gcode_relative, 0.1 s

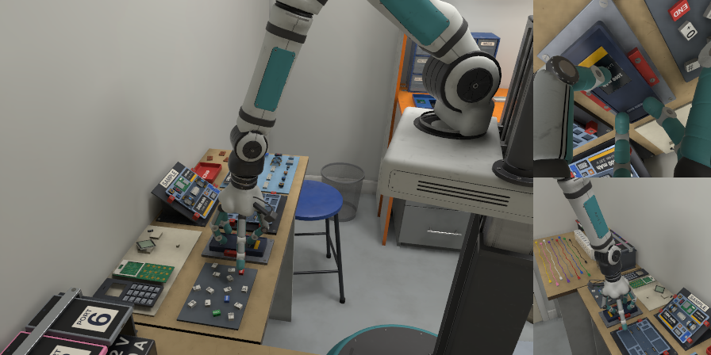R 476 202 39, 13 3 -99, 97 20 14, 50, tips 0 -32 145, 113 -37 129, 20 27 146, -19 27 146, -112 -37 129. Base. Camera 86 924 637, 35 -81 -47, -92 -40 0

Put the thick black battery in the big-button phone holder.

G91 G1 X-0.6 Y-0.4 Z0.4 A0.0 B0.0 C0.0 S50.9
M100 (base) -0.4 0.0 0.0
